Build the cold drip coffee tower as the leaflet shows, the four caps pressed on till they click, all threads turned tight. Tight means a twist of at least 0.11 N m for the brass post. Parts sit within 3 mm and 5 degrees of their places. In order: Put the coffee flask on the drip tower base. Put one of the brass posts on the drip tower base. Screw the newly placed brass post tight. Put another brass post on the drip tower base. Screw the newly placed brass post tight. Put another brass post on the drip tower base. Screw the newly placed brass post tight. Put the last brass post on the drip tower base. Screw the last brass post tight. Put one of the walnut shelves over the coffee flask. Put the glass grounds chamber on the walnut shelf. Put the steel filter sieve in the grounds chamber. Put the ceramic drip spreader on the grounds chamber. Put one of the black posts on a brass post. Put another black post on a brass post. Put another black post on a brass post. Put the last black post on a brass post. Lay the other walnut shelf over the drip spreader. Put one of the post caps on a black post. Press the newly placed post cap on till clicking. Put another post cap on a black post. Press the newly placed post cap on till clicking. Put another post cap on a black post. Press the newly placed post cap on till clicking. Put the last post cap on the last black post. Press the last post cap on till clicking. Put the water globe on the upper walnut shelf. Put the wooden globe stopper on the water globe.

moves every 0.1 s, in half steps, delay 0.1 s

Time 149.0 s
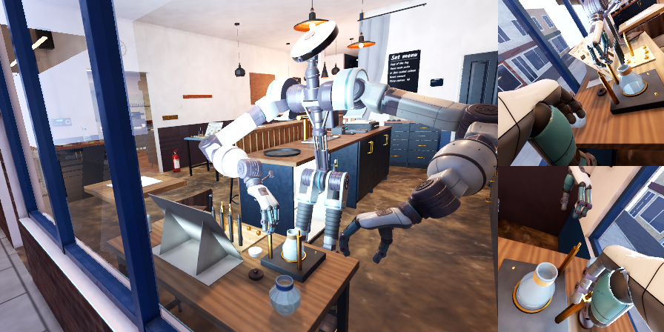C513 R513616483502600495536495407000t503551648i532557650m509574655e447553609 L576612423474597505594526480068t521486653i534398655m509398654e698527473

Rt502500500i501503501m500501500
Rt502499500i501504501m500502500
Rt505493501i502511502m500505499
Rt511486503i502517503m500509499
Rt517481504i502527505m500510499
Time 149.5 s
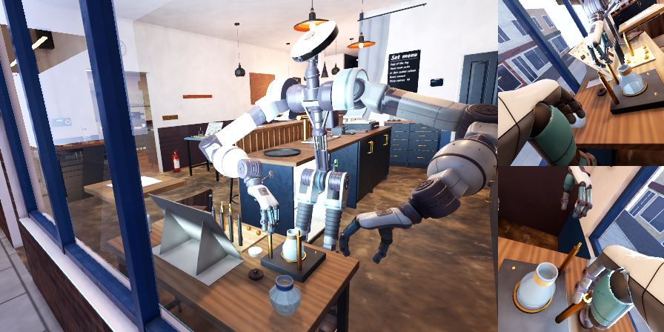C513 R513616483502600496536495407000t504548649i532558649m509577655e447553609 L576612423474597505594526480068t521486653i534398655m509398654e698527473

R497500497t515483503i501528503m500508500
Rt508492502i500516502m500503500
Rt502499501i500503501
Rm500499500
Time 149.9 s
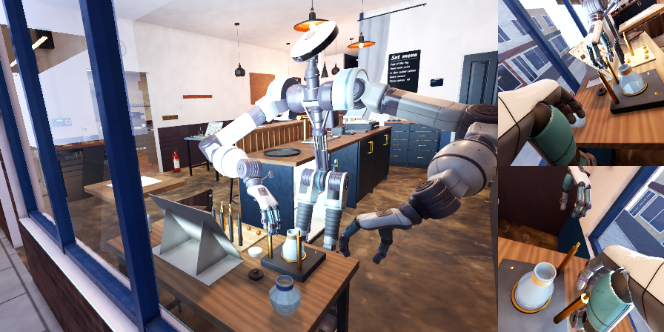C513 R513616482502600496536495407040t521528653i534590654m509587654e447553608 L576613422475597505595526480068t521486653i534398655m509398654e698527473

Ri500496500
hold
hold
hold
hold
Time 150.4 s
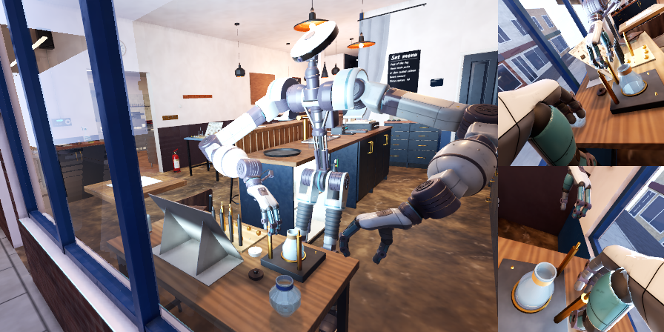C513 R513616482502600496536495407036t521530653i534586654m509587654e447553609 L576613423475597505594526480068t521486653i534398655m509398654e698527473

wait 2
R500482500
R500456500
R496430505500502500500
R489416516
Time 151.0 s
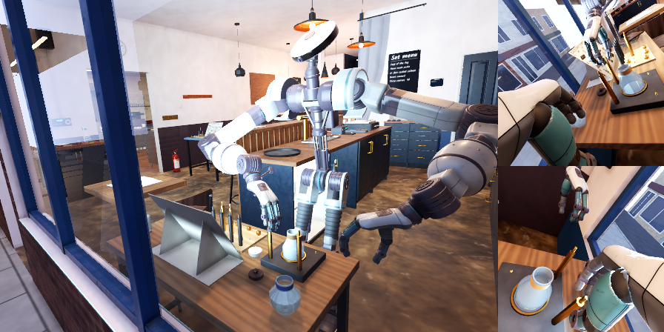C513 R513610482502600495536495407036t521530653i534586654m509587654e446551608 L576613422474597505594526480068t521486653i534398655m509398654e698527473

R478420535500504500500e471454531
R464434556500506500500
R454450570501506498500
R449466579502508499500
